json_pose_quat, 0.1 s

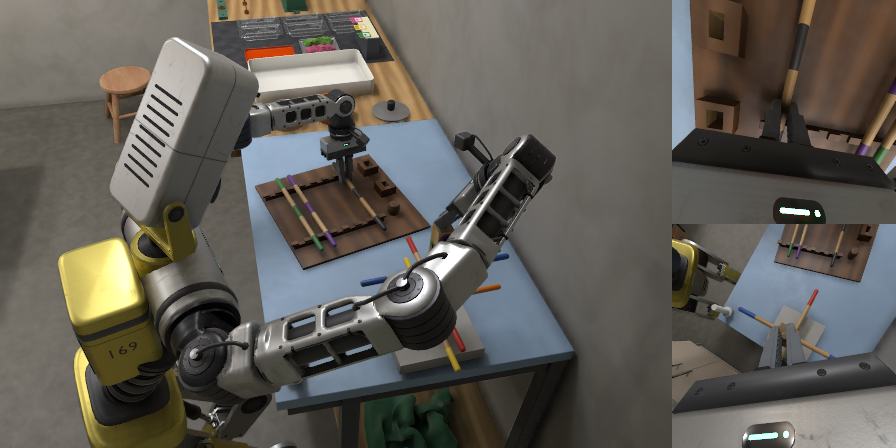R 495 -130 318, -24 48 -84, 89 45 0, 8. L 570 377 30, -1 -21 -98, -100 3 1, 10. Base. Camera -23 -724 1005, 34 66 -68, 89 -45 0
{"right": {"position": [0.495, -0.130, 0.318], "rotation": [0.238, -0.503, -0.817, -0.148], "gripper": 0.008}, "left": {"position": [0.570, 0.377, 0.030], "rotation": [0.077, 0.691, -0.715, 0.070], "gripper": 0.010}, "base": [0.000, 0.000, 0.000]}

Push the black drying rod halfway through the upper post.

{"right": {"position": [0.496, -0.130, 0.309], "rotation": [0.236, -0.504, -0.818, -0.144], "gripper": 0.000}, "left": {"position": [0.571, 0.378, 0.030], "rotation": [0.077, 0.692, -0.715, 0.069], "gripper": 0.000}}
